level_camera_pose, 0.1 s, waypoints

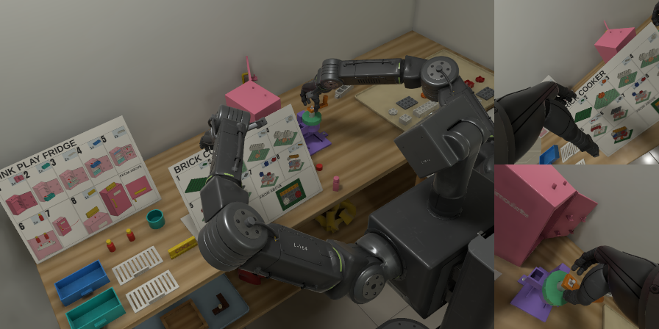R 106 1006 1264, 2 100 2, -49 -1 87, 36, tips 12 15 105, 20 63 105, 5 64 105, -8 34 55, -18 33 50. L -145 839 883, 0 100 0, 54 0 -84, 81, tips 13 10 103, 18 -89 104, 3 -90 105, -11 -90 102, -24 -88 86. Base. Camera 1178, -7 70 71, 99 10 0
R527752566502600502451499587036t500500500i500500500m500500500r500500500l500500500 L464710471500600500554500416081t500500500i500500500m500500500r500500500l500500500 B500500500

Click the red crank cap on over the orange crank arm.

R527747558501600502451498587030t500502500i500499500m500499500r499500500l500499500 B499501500
